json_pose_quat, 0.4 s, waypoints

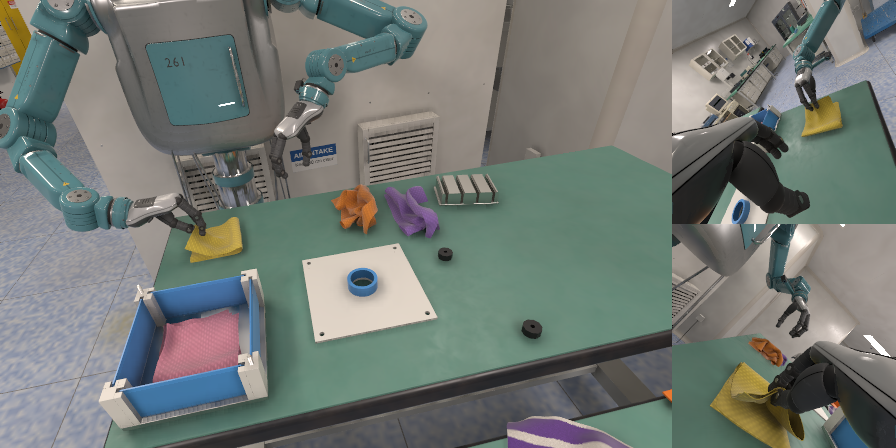R 385 -43 46, 1 58 -81, 2 81 58, 0, tips 14 40 125, 26 48 125, 4 50 127. L 344 185 142, 6 -7 -100, -65 75 -9, 62, tips 15 -8 124, 21 -86 125, 4 -85 125. Base. Camera 1102 175 503, -81 10 -57, 18 98 -8
{"right": {"position": [0.385, -0.043, 0.046], "rotation": [0.000, 0.009, 0.952, 0.307], "gripper": 0.000, "thumb": [0.014, 0.040, 0.125], "index": [0.026, 0.048, 0.125], "middle": [0.004, 0.050, 0.127]}, "left": {"position": [0.344, 0.185, 0.142], "rotation": [0.018, -0.349, 0.936, -0.042], "gripper": 0.062, "thumb": [0.015, -0.008, 0.124], "index": [0.021, -0.086, 0.125], "middle": [0.004, -0.085, 0.125]}, "base": [0.000, 0.000, 0.000]}

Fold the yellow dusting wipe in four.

{"right": {"position": [0.386, -0.048, 0.032], "rotation": [0.002, 0.009, 0.936, 0.351], "thumb": [0.017, 0.061, 0.117], "index": [0.020, 0.037, 0.120], "middle": [0.005, 0.040, 0.122]}, "left": {"thumb": [0.015, -0.009, 0.124], "index": [0.021, -0.085, 0.125], "middle": [0.005, -0.086, 0.125]}}
